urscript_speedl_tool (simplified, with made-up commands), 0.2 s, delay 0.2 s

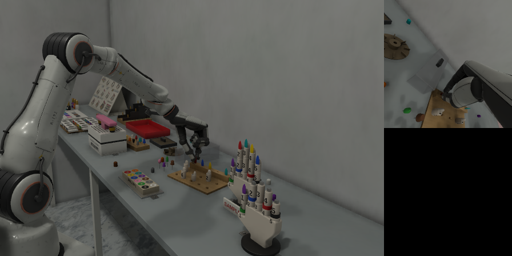R 21 447 1241, 21 96 -17, 82 -7 57, 0, tips 22 57 176, 23 77 178, 9 62 104, -14 57 92, -30 56 83. Base. Camera 508, 0 26 97, 100 -2 0

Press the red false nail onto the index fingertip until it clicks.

speedl(in_tool([-0.007, 0.000, -0.018, 0.00, 0.00, 0.00]), a=5)
rq_move(255)
set_thumb([0.000, 0.000, 0.000])
set_index([0.000, 0.000, 0.000])
set_middle([0.000, -0.001, -0.015])
set_ring([0.001, 0.002, -0.013])
set_little([0.001, 0.003, -0.009])
set_base([0.000, 0.000, 0.00])
